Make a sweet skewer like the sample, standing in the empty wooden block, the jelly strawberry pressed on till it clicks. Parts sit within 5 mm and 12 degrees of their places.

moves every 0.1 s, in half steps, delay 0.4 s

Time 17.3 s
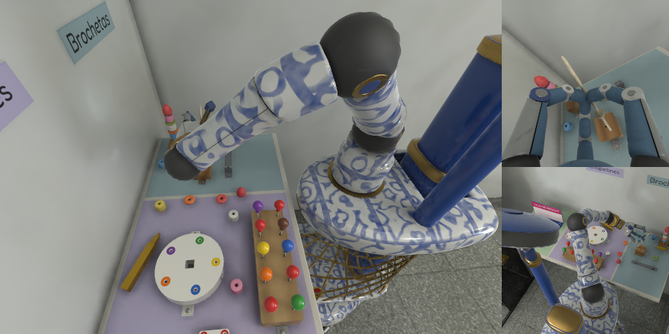C545 R466600389493533594552582476001t500492632i509506632m495502633e534529324

R495510495514500502500
R498504500
hold
hold
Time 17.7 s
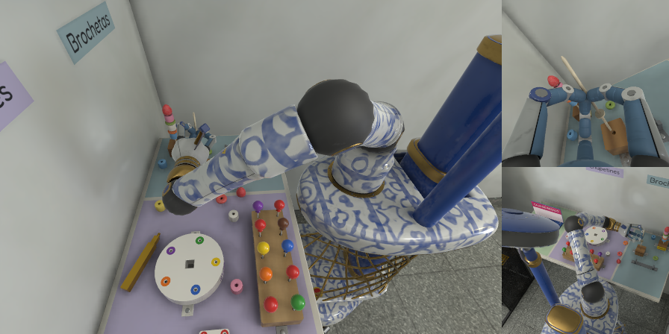C545 R462602386493507600550586498001t500492632i509506632m494502633e528544314

hold
R500500500498500498500
R500502502497500495500
R500504502495500495500
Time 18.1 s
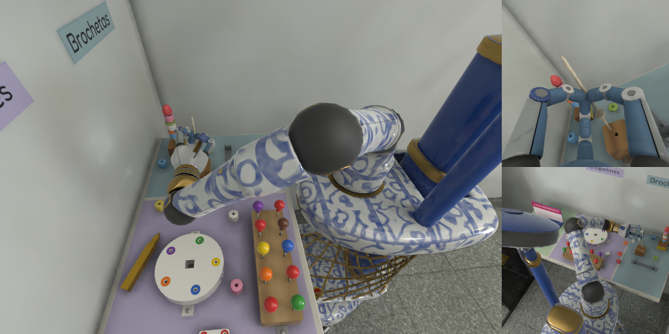C545 R462603385493500600550587503001t500492632i509506632m494502633e527549312

R502506502493500495500
R502508502495500495500
R500512502496500497500
R500516500e499512494
R500520500
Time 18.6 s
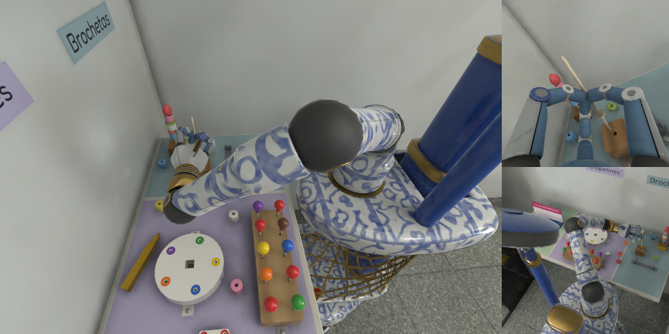C545 R462604385493503600552586501001t500492632i509506632m494502633e527548313

R500528500
R500534500
R500536500m506497496
R500530500t500504498i494496496m507497495
